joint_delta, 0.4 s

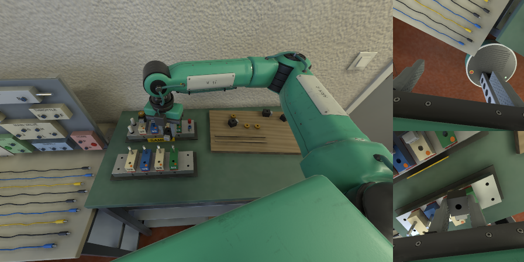R joints 90 28 -87 111 -89 93 -64, 498 -55 145, 0 -1 -100, -54 -84 0, 29. L joints 7 99 17 123 111 -104 36, 383 449 289, 0 0 -100, 0 -100 0, 110. Torso joints 620. Base. Head -20 49. Camera 128 -25 559, 62 -23 -75, -34 -94 0

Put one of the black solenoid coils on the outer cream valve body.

R505337507381500502395471 L500501501501501501501500 B500500500
